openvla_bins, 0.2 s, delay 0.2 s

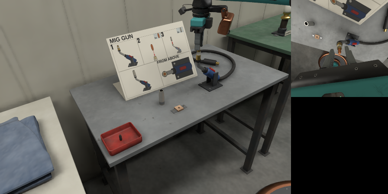R 225 -218 891, 8 82 57, 47 -53 70, 33. Camera 577, -8 -82 -57

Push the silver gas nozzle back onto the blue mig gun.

121 113 115 128 127 127 122
